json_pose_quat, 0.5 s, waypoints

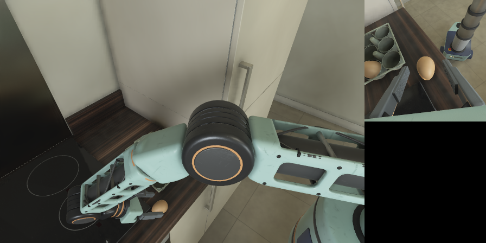R 552 -210 54, -68 -27 -68, -36 93 0, 62. Camera 497 118 705, -7 -73 -68, -100 10 0
{"arm": {"position": [0.552, -0.210, 0.054], "rotation": [0.394, 0.170, -0.900, 0.074], "gripper": 0.062}}

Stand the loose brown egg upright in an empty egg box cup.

{"arm": {"position": [0.553, -0.211, 0.054], "rotation": [0.394, 0.167, -0.901, 0.072]}}
